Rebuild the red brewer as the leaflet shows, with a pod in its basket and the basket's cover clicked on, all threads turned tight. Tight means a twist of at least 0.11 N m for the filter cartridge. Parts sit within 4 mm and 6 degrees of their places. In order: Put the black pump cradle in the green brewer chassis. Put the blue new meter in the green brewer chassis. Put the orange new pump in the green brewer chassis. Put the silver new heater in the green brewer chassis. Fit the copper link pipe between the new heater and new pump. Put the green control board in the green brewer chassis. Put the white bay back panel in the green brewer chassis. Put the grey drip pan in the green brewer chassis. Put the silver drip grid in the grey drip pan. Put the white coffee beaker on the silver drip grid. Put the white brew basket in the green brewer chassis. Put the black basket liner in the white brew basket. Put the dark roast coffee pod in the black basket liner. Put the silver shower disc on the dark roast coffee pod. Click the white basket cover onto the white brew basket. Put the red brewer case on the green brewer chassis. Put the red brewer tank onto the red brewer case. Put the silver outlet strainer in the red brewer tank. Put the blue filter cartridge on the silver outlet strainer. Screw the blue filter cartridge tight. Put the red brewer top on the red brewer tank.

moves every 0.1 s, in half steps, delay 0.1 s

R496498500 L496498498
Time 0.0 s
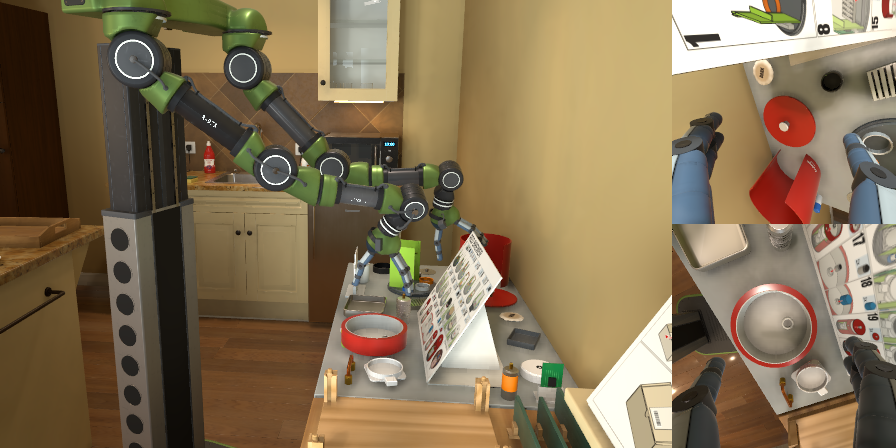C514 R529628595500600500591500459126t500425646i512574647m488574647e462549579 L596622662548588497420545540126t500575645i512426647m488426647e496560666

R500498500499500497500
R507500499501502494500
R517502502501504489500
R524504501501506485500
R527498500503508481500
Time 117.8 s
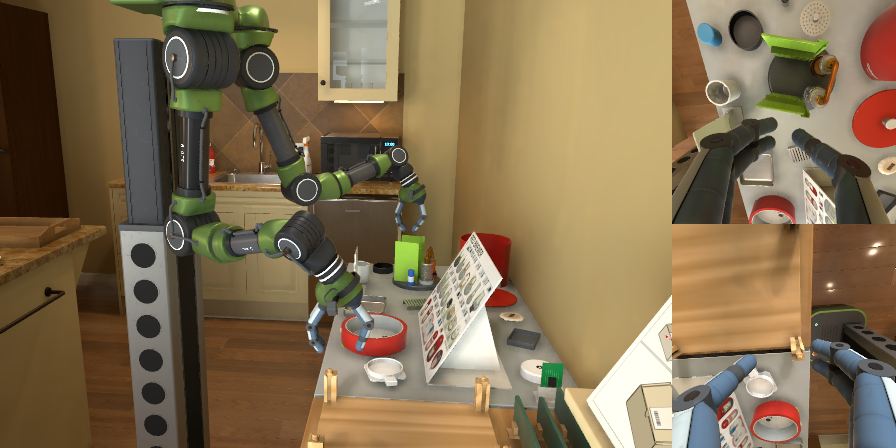C514 R500626505502599510400501509060t500461646i512538647m488537647e418583558 L562616707494600503595506471016t500517646i512484646m488484647e472577673

B502502521
B503502532
B504503542
B505504551
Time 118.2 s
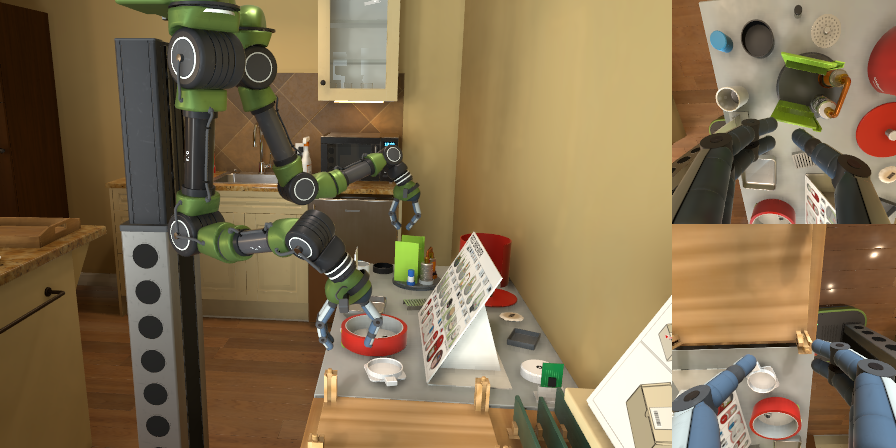C514 R506627510502599510400501504060t500461646i512538647m488537647e421583558 L557616716494600503597506476016t500517646i512484646m488484647e469577677

B506505560
B507505567
B507505573
B507505577
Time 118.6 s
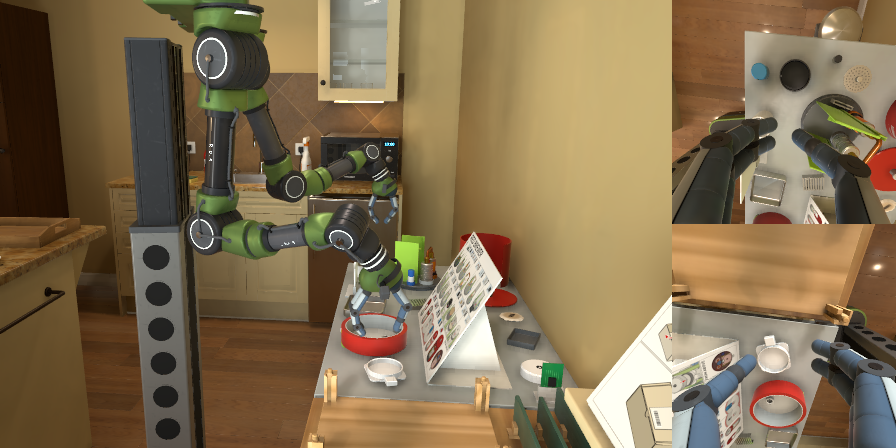C514 R524627529500599510401501486060t500461646i512538647m488537647e431583562 L538616740494600502600506493016t500517646i512484646m488484647e459577687

B507506580
B508506581
B508506580
B507506578
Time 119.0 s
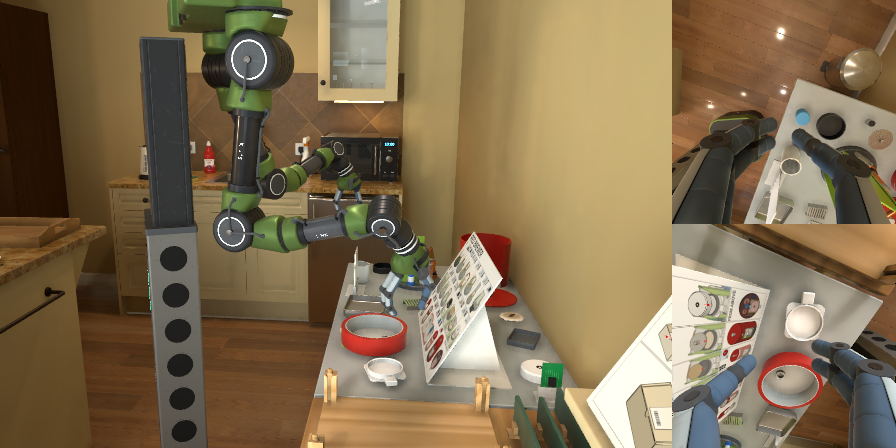C514 R544626563497599510408501461060t500461646i512538647m488537647e447583571 L502616770494600500598506519016t500517646i512484646m488484647e437577699

B507506575
B507506569
B506505563
B505504555
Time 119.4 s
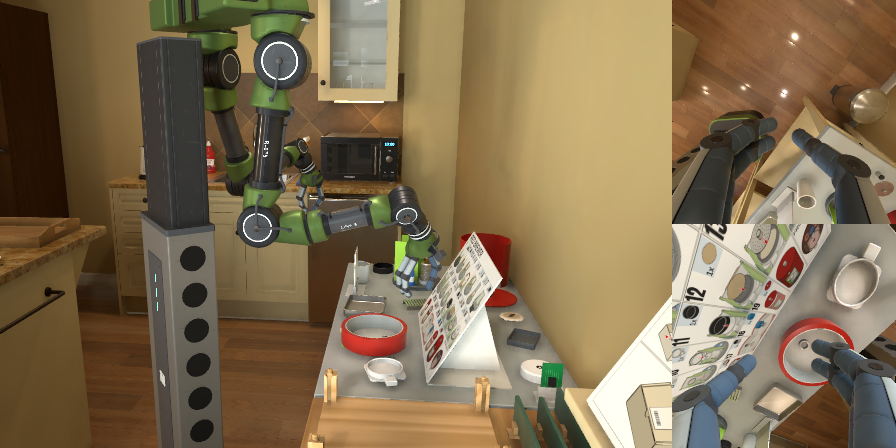C514 R553626594495599509418501442060t500461646i512538647m488537647e456583581 L468616788494600499592506540016t500517646i512484646m488484647e420577704

B504503546
B503503536
B502502525
B502501514
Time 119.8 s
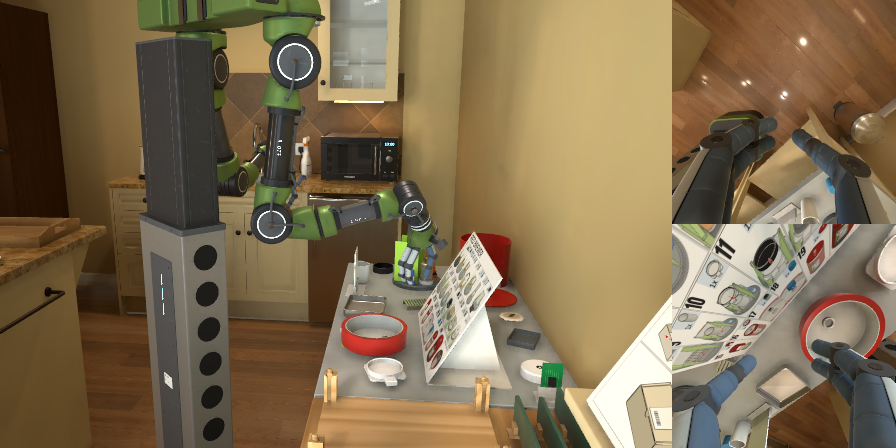C514 R554626613494599508426501432060t500461646i512538647m488537647e460583587 L446616794494600498586506551016t500517646i512484646m488484647e410577705

hold
hold
hold
hold
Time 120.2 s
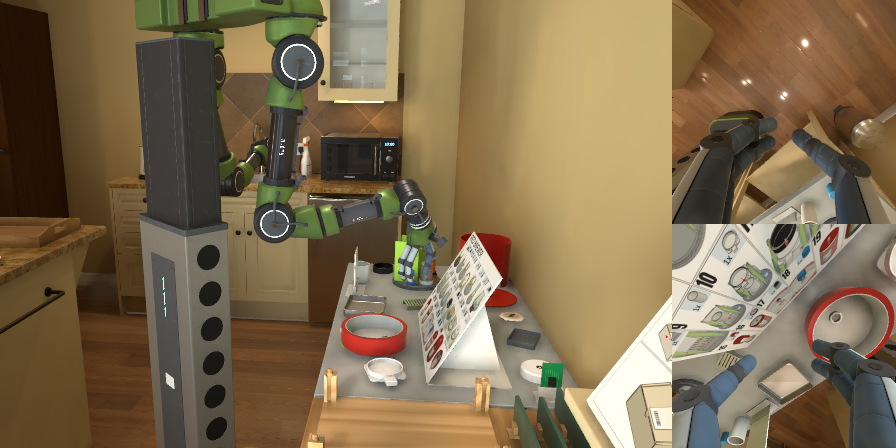C514 R555626615494599508427501431060t500461646i512538647m488537647e461583587 L443616795494600498585506552016t500517646i512484646m488484647e410577705

hold
hold
R513484487500502500500 L494498486500498500500t500503499i500497500m500497499
R530468472500506500500 L489498468i500496500
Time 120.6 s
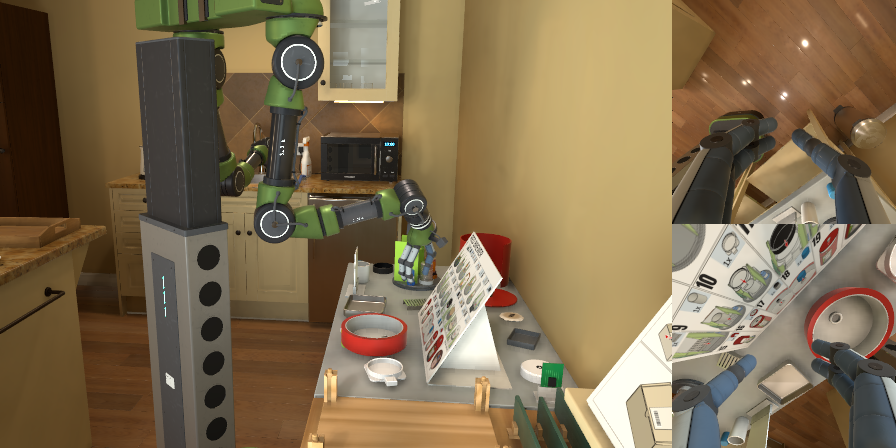C514 R555626615494599508427501431060t500461646i512538647m488537647e461583587 L443616795494600498585506552016t500517646i512484646m488484647e410577705

R552446450500510500500 L480498434500494500500t500503500i500497500m500497500
R567430435500512500500 L471498407499490502500
R578420425500514500500 L463498383497488501500
R582414423500514500500 L460498372497488501500
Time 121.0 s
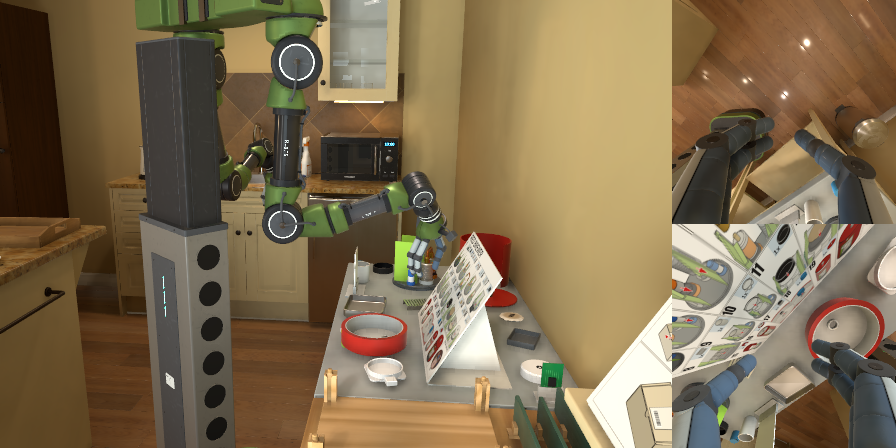C514 R563618607495599509424501435060t500461646i512538647m488537647e472584589 L440616784494600497583507556023t500521646i512481646m488481647e407581692

R582412423500514500500 L457498368497488501500
R579412424500514500500 L457500368496486503500
R577412423500516500500 L458500371496486503500
R576414420497516501500 L460500381496488503500
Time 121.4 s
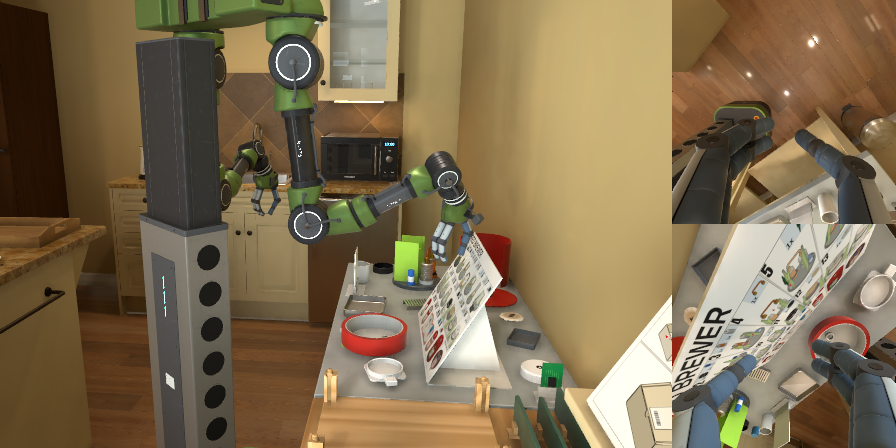C514 R576605596495599510419502441060t500461646i512538647m488537647e485584588 L434616765494600496579507561023t500521646i512481646m488481647e402584677

R579422415497518501500 L467498405497490501500
R583436407498518499500 L476498432
R586456402500520500500 L486500461
R584476397500522500500
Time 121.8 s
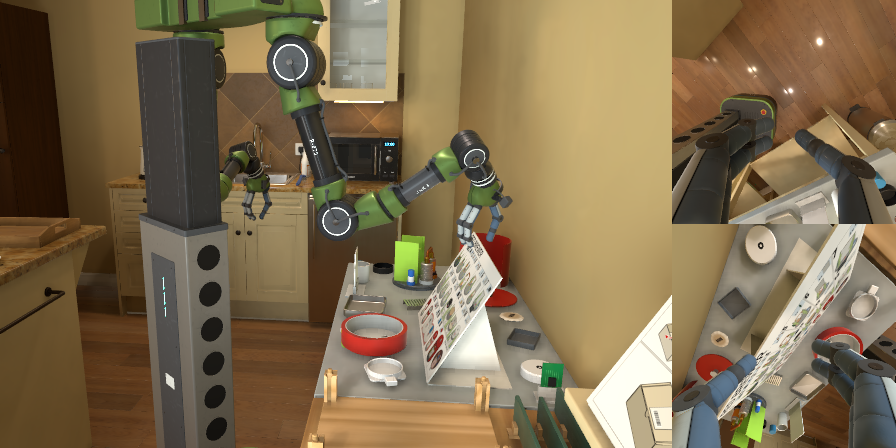C514 R589592582496599510414501449060t500461646i512538647m488537647e503580583 L428616748493600495575508565023t500521646i512481646m488481647e398583660

R578500394500524500500
R569522394498524499500
R559550397498522499500
R549574404498522499500
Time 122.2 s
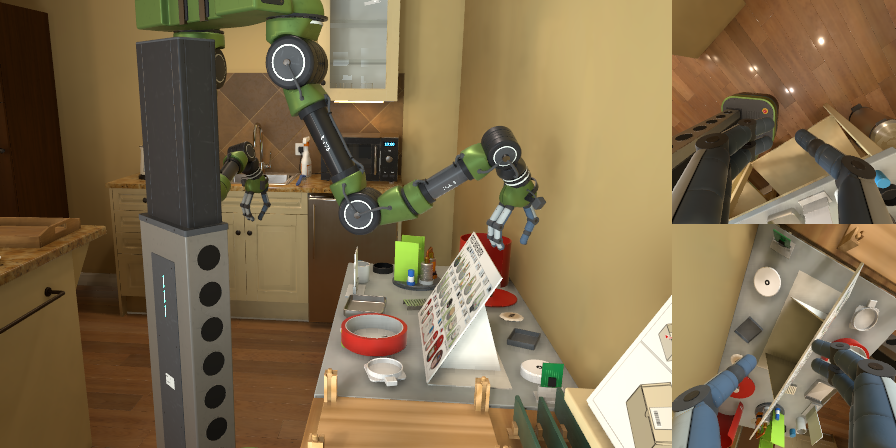C514 R603591565496599511408501461060t500461646i512538647m488537647e516574576 L428616746493600494575509566023t500521646i512481646m488481647e397583657

R539594410499520497500
R532604415499520497500
R524610418497520496500
R518612420496520498500
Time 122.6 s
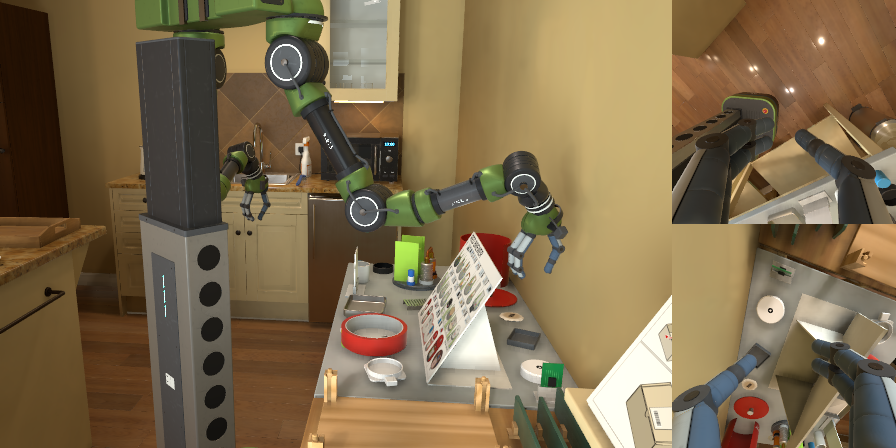C514 R611605549497599511404500472060t500461646i512538647m488537647e519571571 L428616746493600494575509566023t500521646i512481646m488481647e397583657

R514614420498520499500
R511616420498520499500
R508614421499520497500
R504610426499520497500
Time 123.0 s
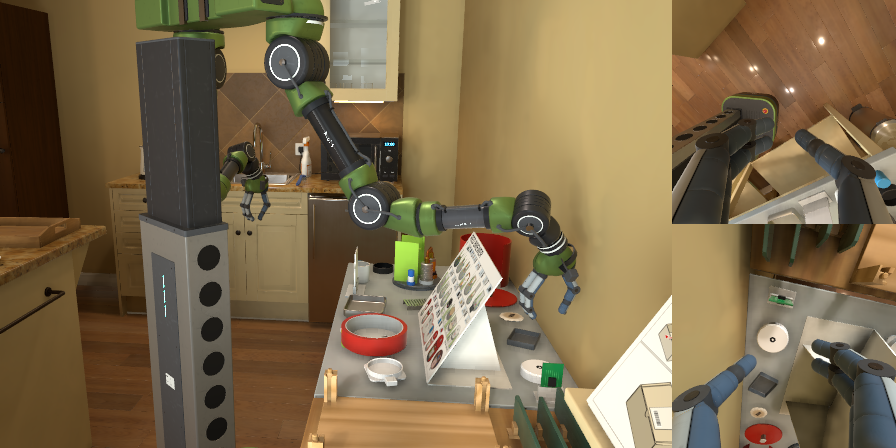C514 R615626534498599511401500485060t500461646i512538647m488537647e522568564 L428616746493600494575509566023t500521646i512481646m488481647e397583658

R502588438497516496500
R498566454496512498500
R497538474
R496516489498504499500
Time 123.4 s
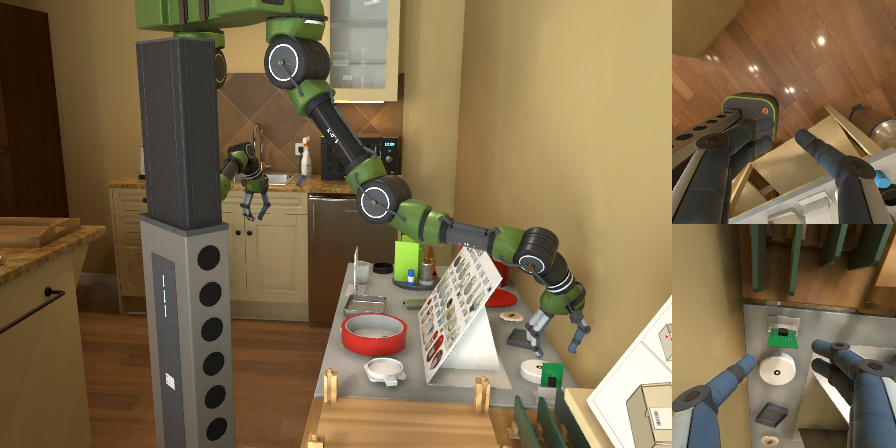C514 R616640524500599511400500494060t500461646i512538647m488537647e526563559 L428616746493600494575509566023t500521646i512481646m488481647e397583658

hold
hold
hold
hold
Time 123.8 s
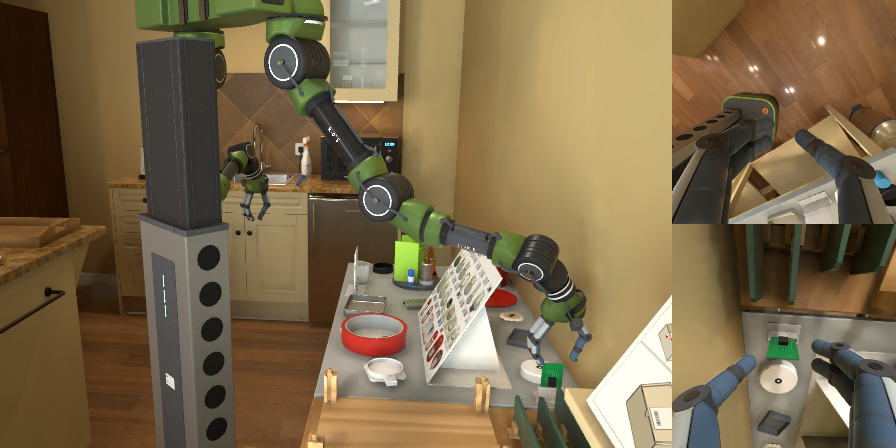C514 R616642523500599510400501495060t500461646i512538647m488537647e526563559 L428616746493600494575509566023t500521646i512481646m488481647e397583658

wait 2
R497498501
R496498503 L495502502
hold
R496496503
L496500503
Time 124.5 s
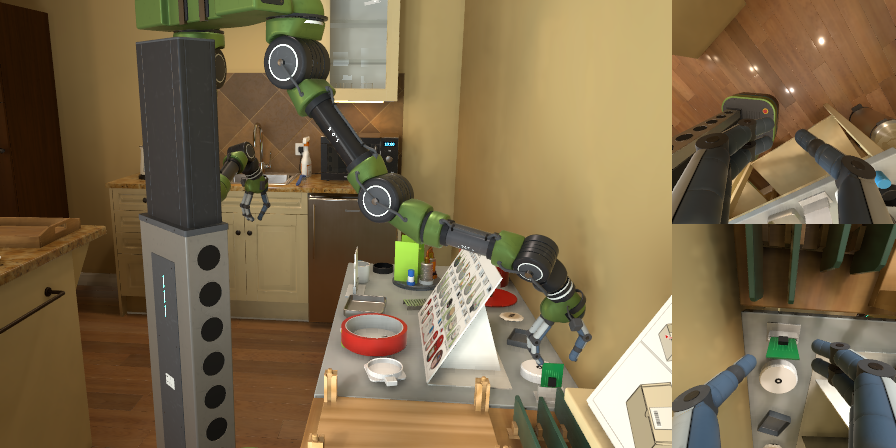C514 R616642523500599510400501495060t500461646i512538647m488537647e526563559 L428616746493600494575509566023t500521646i512481646m488481647e397583658

hold
R497498501
hold
R499500502
R498500504500498500500
R499504506
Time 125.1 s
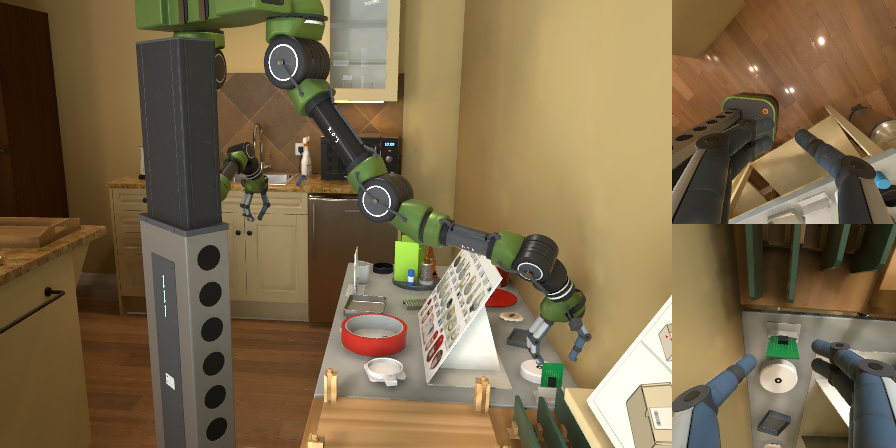C514 R616642523500599510400501495060t500461646i512538647m488537647e526563559 L428616746493600494575509566023t500521646i512481646m488481647e398583658

R500510509500496500500
R501520507
R502528505
R498532504
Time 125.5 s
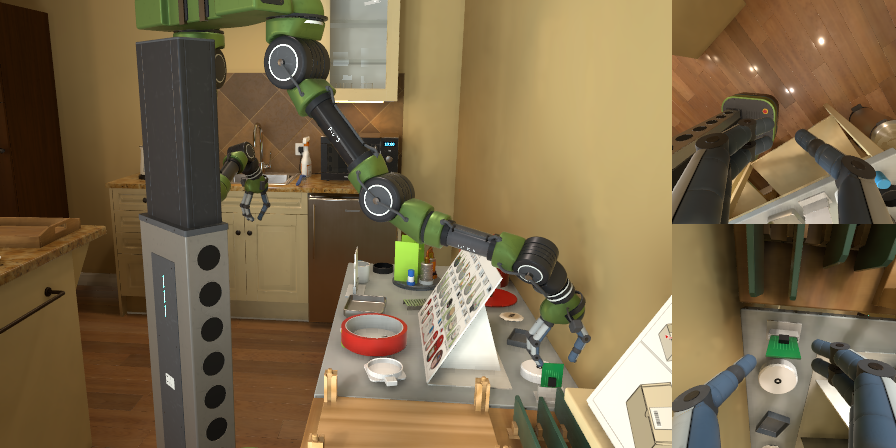C514 R616644525500599510400501493060t500461646i512538647m488537647e527563559 L428616746493600494575509566023t500521646i512481646m488481647e398583658

R496528503
R497518501
hold
R497502501
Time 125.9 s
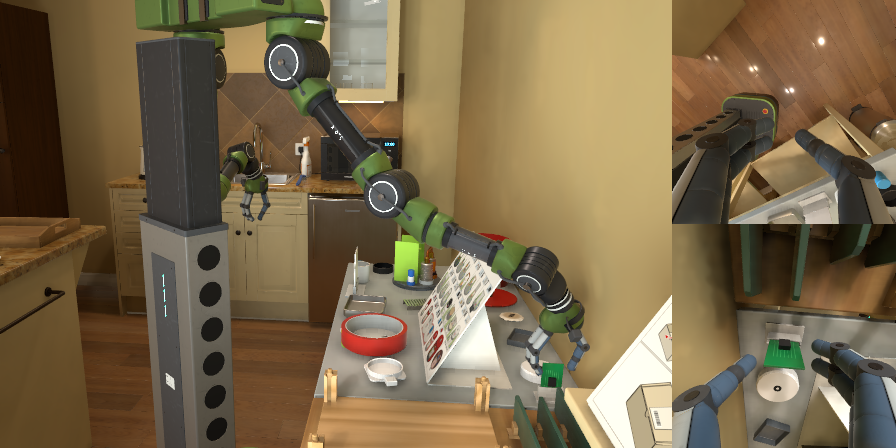C514 R616649525500599510400500493060t500461646i512538647m488537647e529560558 L428616746493600494575509566023t500521646i512481646m488481647e398583658

hold
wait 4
R496498498
hold
hold
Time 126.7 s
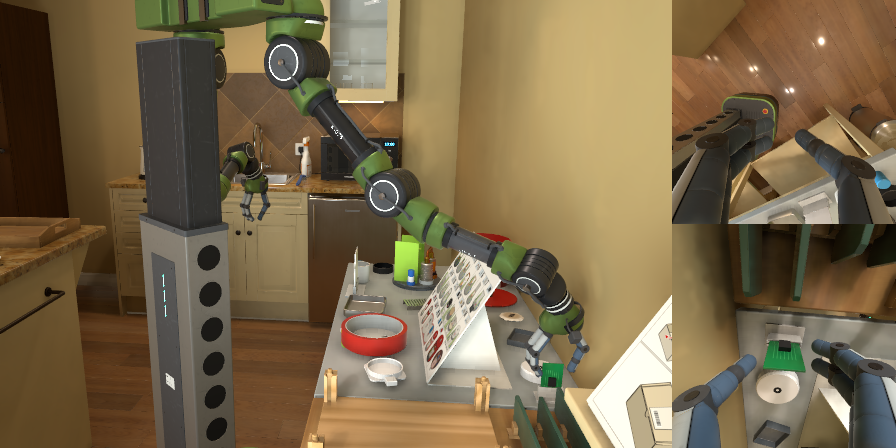C514 R616649525500599510400501493060t500461646i512538647m488537647e530560558 L428616746493600494575509566023t500521646i512481646m488481647e398583658

hold
Rt500504500i500496500m500495500
Rt500512500i500488500m500488500
Rt500512500i500488500
Rt500503499i500498499m500497499
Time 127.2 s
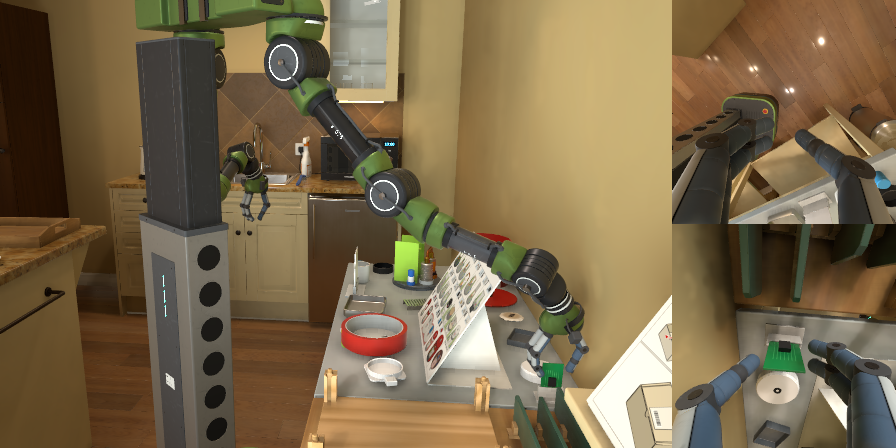C514 R616649525500599510400501493047t500467646i512532647m488531647e530560558 L428616746493600494575509566023t500521646i512481646m488481647e398583658

Rt500507499i500494499m500494499
Rt500511497i500492498m500491497
R497496501t500513497i500490498m500489498
R497490501i500492498m500488497
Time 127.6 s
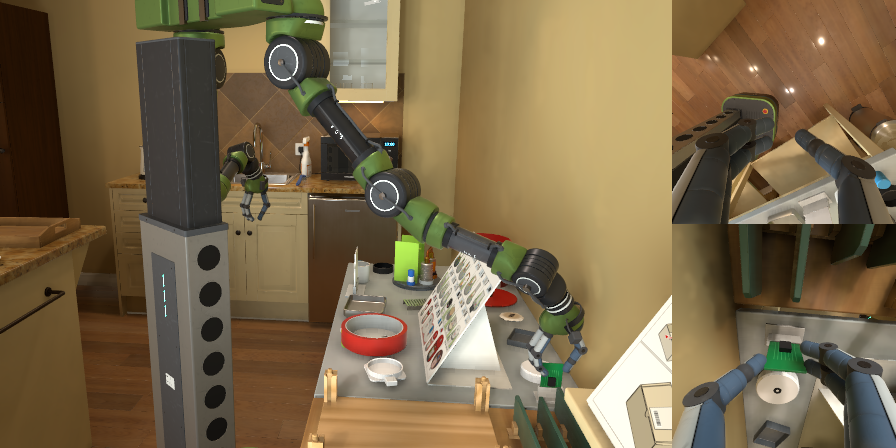C514 R616649525500599510400501493036t500473645i512524645m488529647e530560558 L428616746493600494575509566023t500521646i512481646m488481647e398583658

R497482501m500486497
R498464499m500485497
R497444501t500509498
R496418503501498498500
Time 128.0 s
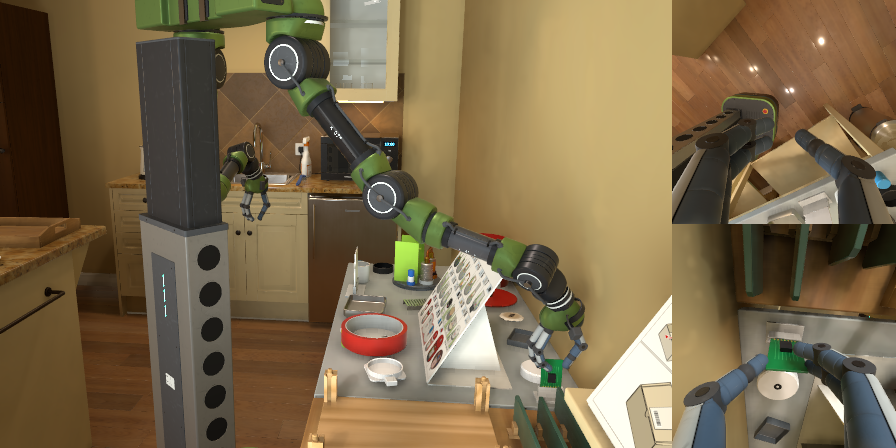C514 R616646525500599510400501493032t500474645i512518644m488529647e529561558 L428616746493600494575509566023t500521646i512481646m488481647e398583658

R495398511501496498500
R492382525500488500500
R488376546500478500500t500508498i500500501m500487497
R485374564500470500500t500507498i500501501
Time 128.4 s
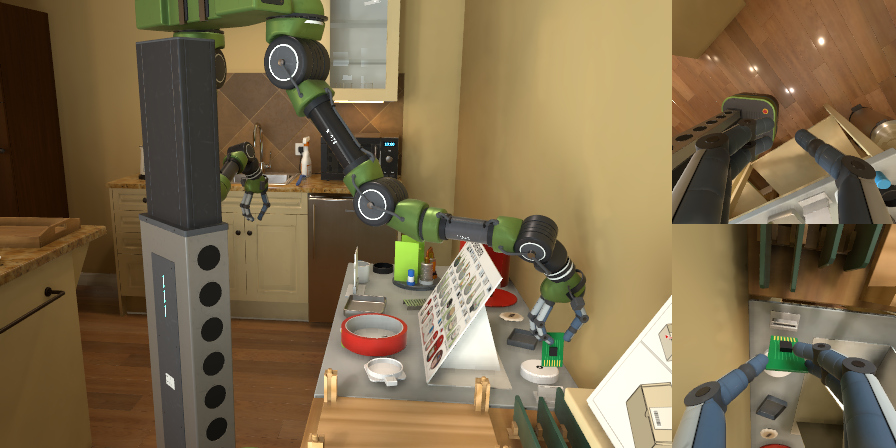C514 R616630527501600510401502489032t500475645i512518644m488529647e524566561 L427616746493600494575509566023t500521646i512481646m488481647e398583658

R484378575500464500500t500507499m500488497
R481380582499460502500t500506499i500501500
R482382585499460502500t500505499i500502500m500489497
R480382584500460500500t500505499m500490498
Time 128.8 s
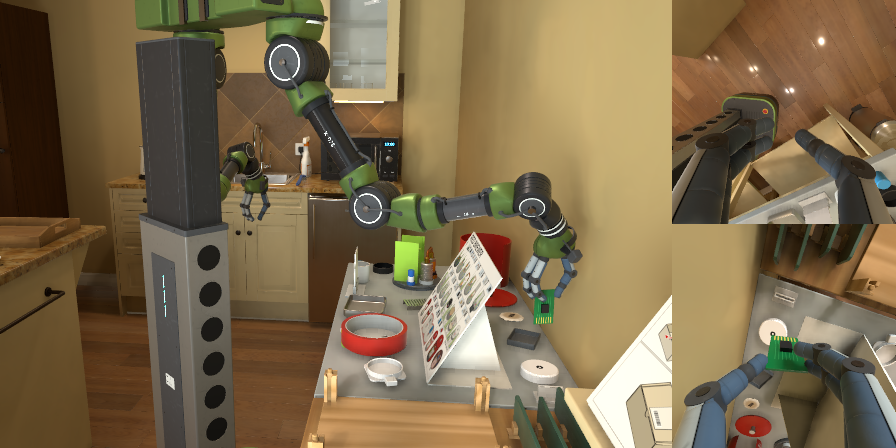C514 R614609539499600509405502469033t500474645i512519645m488529647e521569566 L428616746493600494575509566023t500521646i512481646m488481647e398583658

R477382585500460500500i500502501
R474384586500458500500m500488497
R473388589500456500500t500507498i500499500m500487497
R471406593500454500500
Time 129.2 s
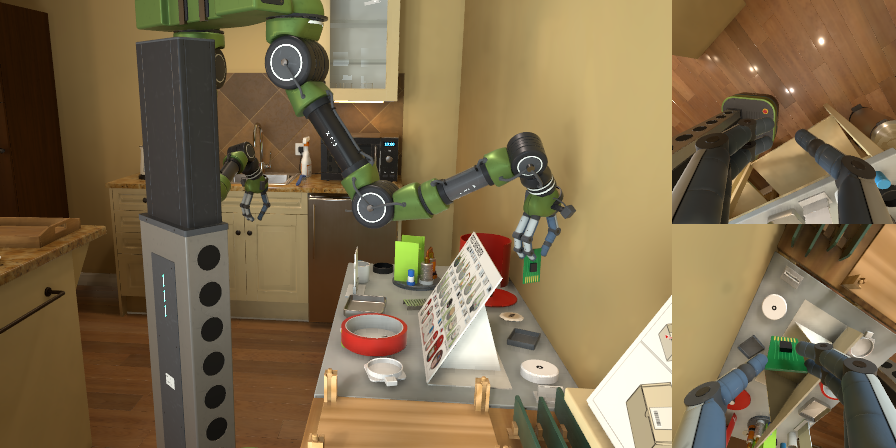C514 R610588555497600507416502446034t500474645i512521646m488529647e523569570 L428616746493600494575509566023t500521646i512481646m488481647e398583658

R466428597500452500500m500488497
R463456600500452500500t500506499m500489498
R457476602500452500500
R453490602501452498500
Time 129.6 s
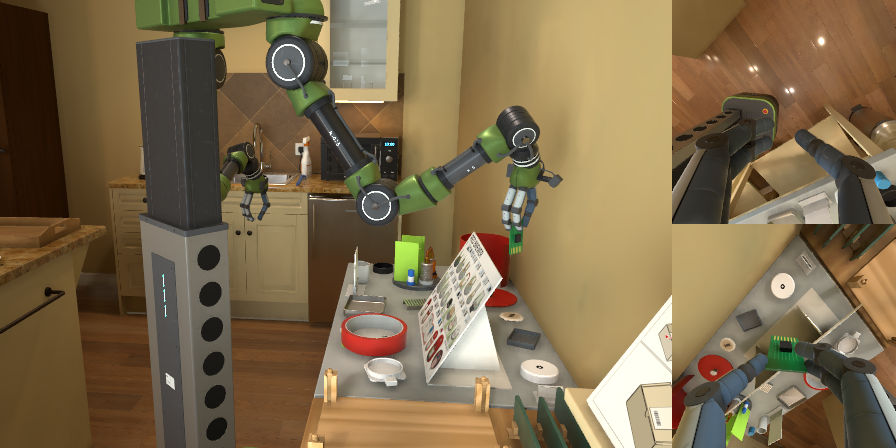C514 R605579569496600506431502428034t500474645i512520645m488529647e525569574 L428616746493600494575509566023t500521646i512481646m488481647e398583658

R448496602502452496500i500501500
R442498601505456491500t500506499m500490498
R438498601507460486500t500505499m500491498
R433498601508462484500i500501501
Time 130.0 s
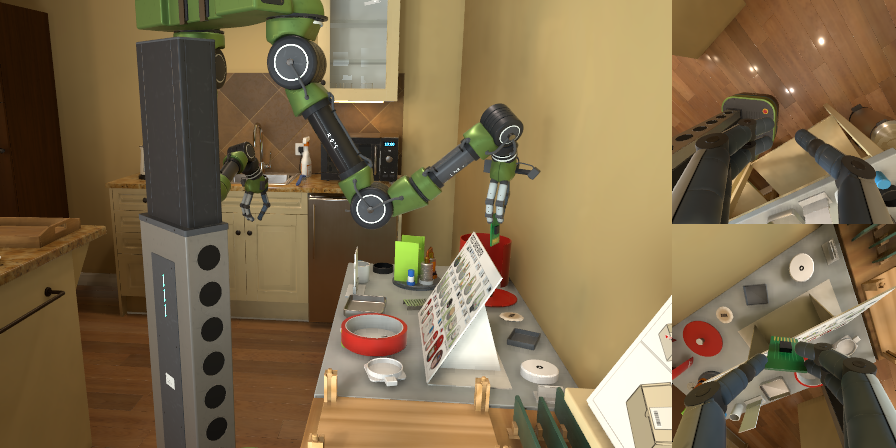C514 R596579588499600506455505411034t500473645i512520645m488529647e518573581 L428616746493600494575509566023t500521646i512481646m488481647e398583658

R429498601509462482500
R425498599508462484500m500490498
R421500599510462485500m500491498
R416500599509462487500t500504499i500501500m500492498
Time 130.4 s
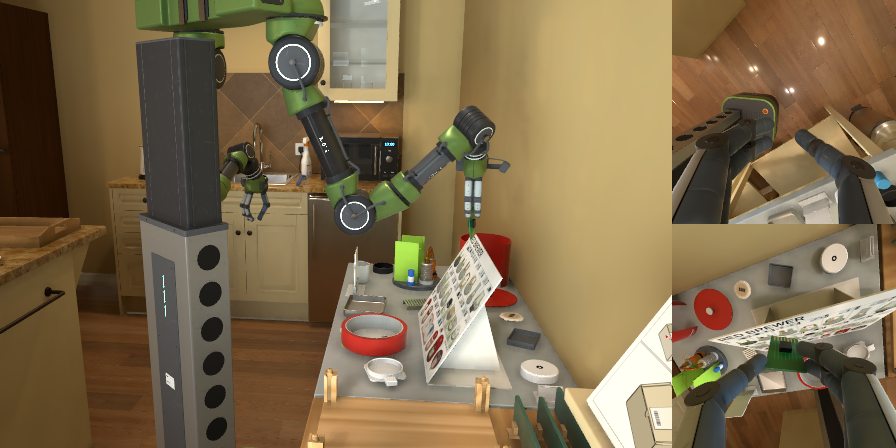C514 R584579605508599511476512404035t500473645i512521646m488529647e508578587 L427616746493600494575509566023t500521646i512481646m488481647e397583658

R414500600510462489500
R412508599506460492500t500503499
R411520596504458496500t500504499m500491498
R413544593498456499500t500506499i500499500m500490498
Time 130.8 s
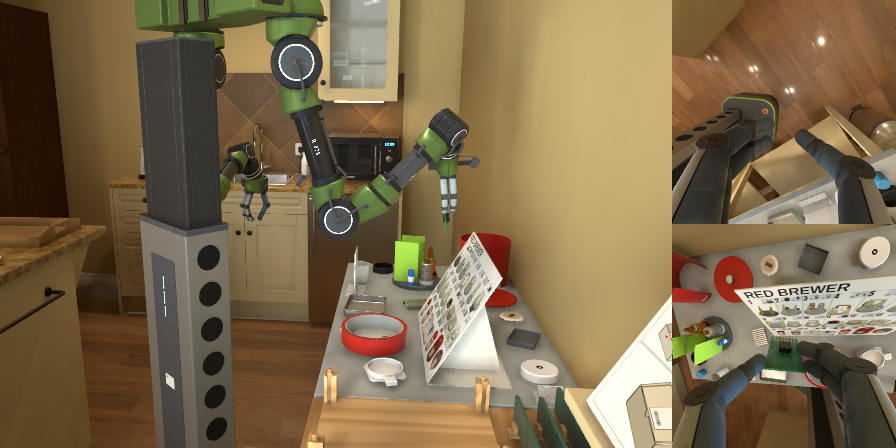C514 R572579620510598516497516401036t500472645i512522646m488528647e500581590 L427616746493600494575509566023t500521646i512481646m488481647e398583658

R416566585493454501500t500509498i500497499m500489497
R422584579487454503500m500488497
R424592574486454506500t500509498i500497499
R428594571485454508500t500508498i500499500m500489498
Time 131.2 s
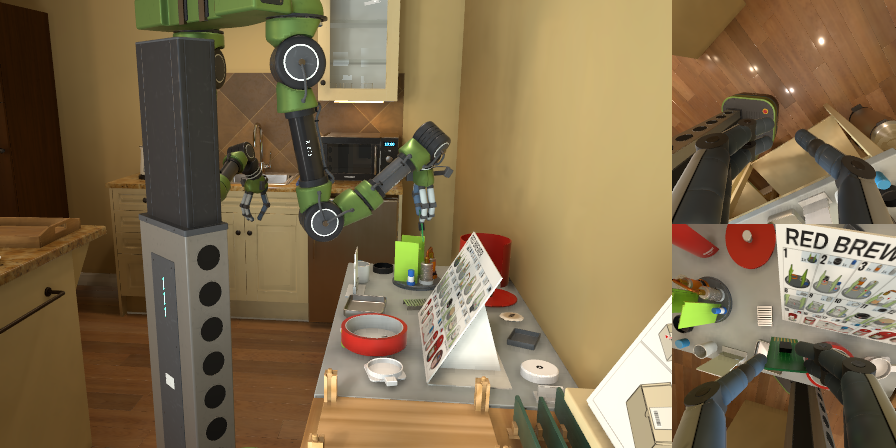C514 R558591635506599513522512403034t500473645i512520645m488528647e489583592 L427616746493600494575509566023t500521646i512481646m488481647e398583658

R429594569485454508500t500507498i500501500m500490498
R433592567485454508500t500505499m500491498
R433588565487456507500t500504499i500503500m500491498
R442574553492464507500
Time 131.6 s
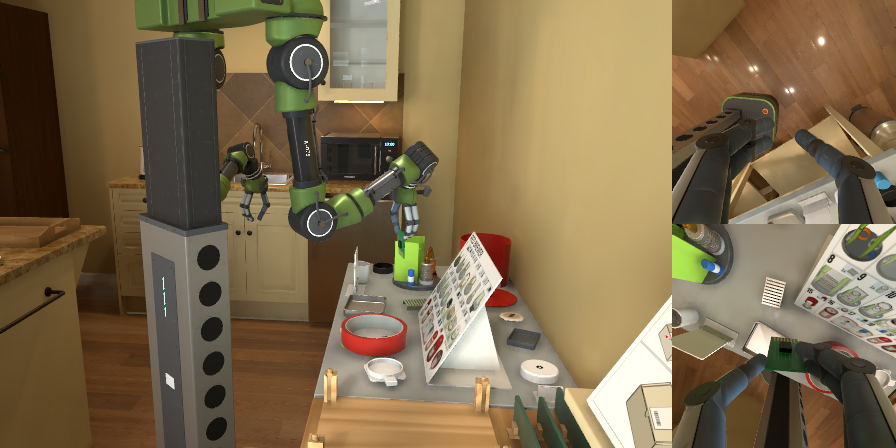C514 R547606646499600504547504412034t500473645i512520645m488529647e484584593 L427616746493600494575509566023t500521646i512481646m488481647e398583658

R452558541496474504500i500501500
R470534523499484502500t500507498i500498500m500488497
R486516511t500510498i500496500m500487497
Ri500496499m500486496
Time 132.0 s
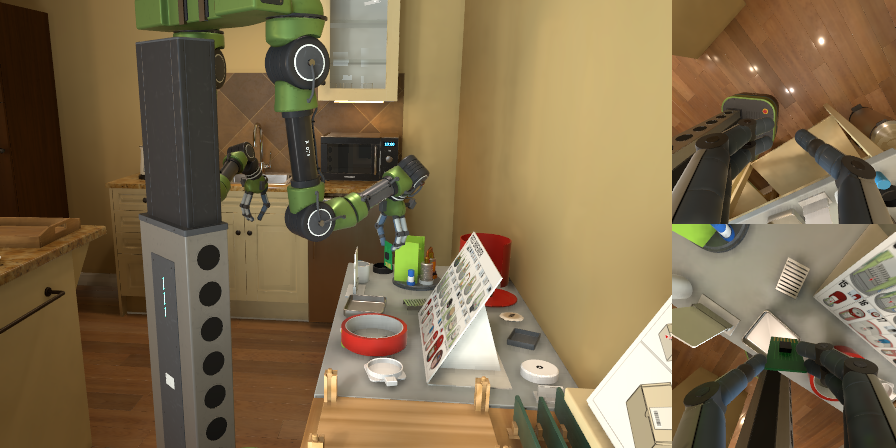C514 R540616653496600501559503420034t500473645i512521645m488528647e482584594 L427616746493600494575509566023t500521646i512481646m488481647e398583658

Rm500486497
Rt500507498i500501500m500489497
Rt500505499i500503501m500490498
Rt500503499i500504501m500492498
Rt500502499i500504501
R499500497
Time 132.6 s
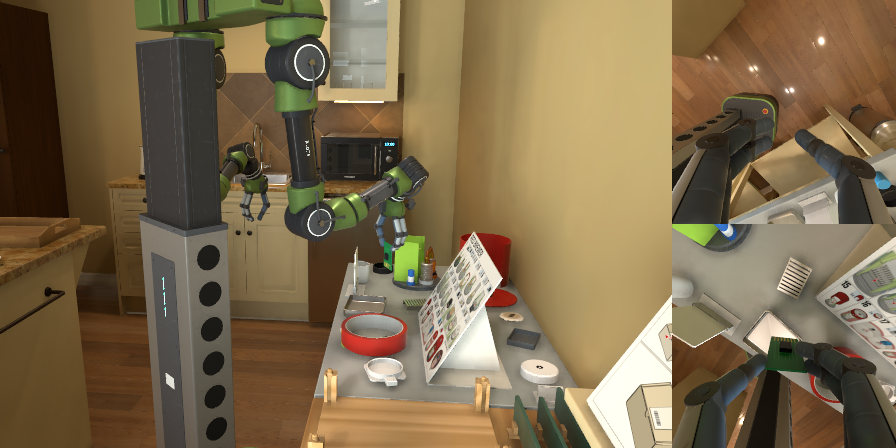C514 R540616653496600501560503420035t500473645i512521645m488529647e482584594 L427616746493600494575509566023t500521646i512481646m488481647e398583658

Rt500506499i500499500m500490498
Rt500511498i500496499m500487497
R499498497t500513497i500494499m500486497
Rt500512497i500496499
Rt500509498i500499500m500487497
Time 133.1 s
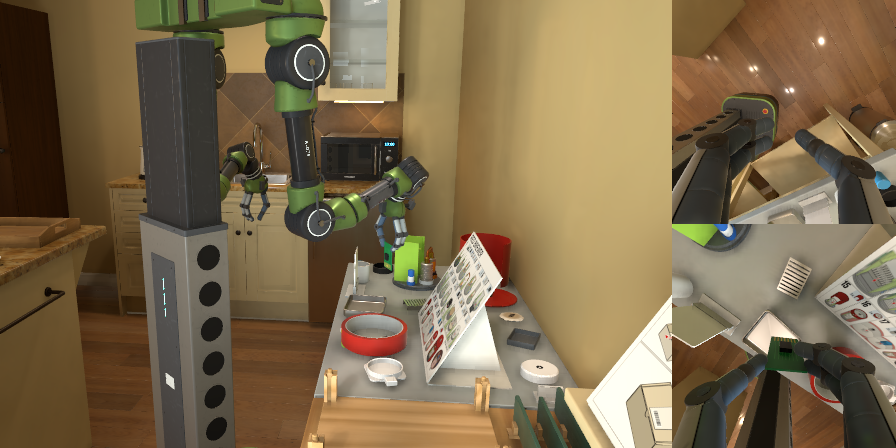C514 R540616653496600501560503420032t500474645i512518645m488529647e482584594 L427616746493600494575509566023t500521646i512481646m488481647e398583658

Rt500505499i500503501m500489498
Rt500502500i500505501m500491498 B502502500
Rt500502500i500505501m500492498 B510508500
Rt500502500i500504501m500493499 B520517500
B530526499
